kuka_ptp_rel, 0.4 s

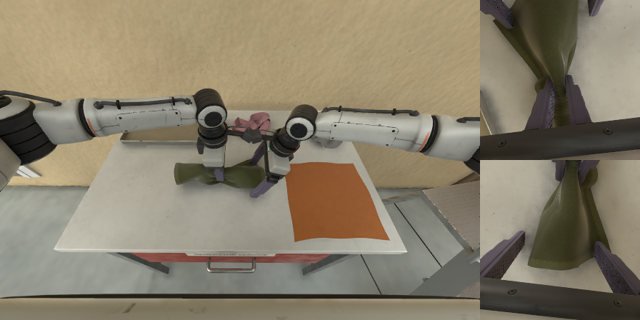R joints 79 33 -98 96 85 -57 -27, 471 -45 824, 6 34 -94, 100 -2 6, 113. L joints 81 22 -95 92 78 -81 -19, 471 62 843, 6 0 -100, -100 1 -6, 17. Torso joints 369. Base. Head 0 52. Camera 145 0 1330, 62 0 -79, 0 -100 0

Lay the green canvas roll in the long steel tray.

R: PTP_REL {A1 -0.47, A2 -0.26, A3 -0.14, A4 -0.45, A5 -0.28, A6 0.34, A7 -0.14}
L: GRIP(10.2)
